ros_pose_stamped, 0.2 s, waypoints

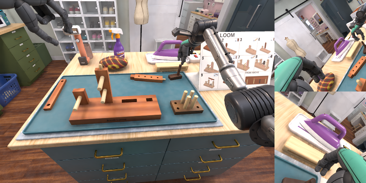R 745 -295 122, 4 0 -100, 99 -13 4, 29, tips 15 25 124, 24 69 126, 6 69 125, -10 40 66, -21 39 59. L 518 184 320, 34 -24 -91, -75 51 -42, 37, tips 15 -21 124, 23 -72 126, 7 -73 125, -10 -40 66, -21 -39 60. Base. Head -4 33. Camera 144 -6 418, 76 -6 -65, -7 -100 1
right_pose: {position: {x: 0.7445, y: -0.2946, z: 0.1220}, orientation: {x: 0.751, y: 0.660, z: 0.015, w: 0.015}}
right_gripper: {position: 0.0294}
right_thumb: {thumb_x: 0.0152, thumb_y: 0.0247, thumb_z: 0.1242}
right_index: {index_x: 0.0239, index_y: 0.0691, index_z: 0.1256}
right_middle: {middle_x: 0.0065, middle_y: 0.0689, middle_z: 0.1251}
right_ring: {ring_x: -0.0102, ring_y: 0.0401, ring_z: 0.0660}
right_little: {little_x: -0.0212, little_y: 0.0394, little_z: 0.0594}
left_pose: {position: {x: 0.5179, y: 0.1839, z: 0.3201}, orientation: {x: -0.454, y: 0.865, z: -0.191, w: 0.099}}
left_gripper: {position: 0.0368}
left_thumb: {thumb_x: 0.0148, thumb_y: -0.0208, thumb_z: 0.1242}
left_index: {index_x: 0.0234, index_y: -0.0725, index_z: 0.1256}
left_middle: {middle_x: 0.0067, middle_y: -0.0727, middle_z: 0.1248}
left_ring: {ring_x: -0.0096, ring_y: -0.0398, ring_z: 0.0659}
left_little: {little_x: -0.0211, little_y: -0.0387, little_z: 0.0598}
base: {forward: 0.0000, left: 0.0000, turn_left: 0.000}
head: {pan: -0.067, tilt: 0.577}

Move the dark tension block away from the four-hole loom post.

right_pose: {position: {x: 0.7447, y: -0.2956, z: 0.1096}, orientation: {x: 0.754, y: 0.657, z: 0.015, w: 0.015}}
right_gripper: {position: 0.0207}
right_thumb: {thumb_x: 0.0151, thumb_y: 0.0281, thumb_z: 0.1242}
right_index: {index_x: 0.0238, index_y: 0.0631, index_z: 0.1256}
right_middle: {middle_x: 0.0065, middle_y: 0.0647, middle_z: 0.1251}
right_ring: {ring_x: -0.0103, ring_y: 0.0400, ring_z: 0.0659}
right_little: {little_x: -0.0213, little_y: 0.0395, little_z: 0.0588}
left_pose: {position: {x: 0.5178, y: 0.1841, z: 0.3201}, orientation: {x: -0.454, y: 0.865, z: -0.191, w: 0.099}}
left_gripper: {position: 0.0372}
left_thumb: {thumb_x: 0.0149, thumb_y: -0.0208, thumb_z: 0.1242}
left_index: {index_x: 0.0228, index_y: -0.0724, index_z: 0.1255}
left_middle: {middle_x: 0.0067, middle_y: -0.0728, middle_z: 0.1254}
left_ring: {ring_x: -0.0096, ring_y: -0.0398, ring_z: 0.0658}
left_little: {little_x: -0.0209, little_y: -0.0387, little_z: 0.0599}
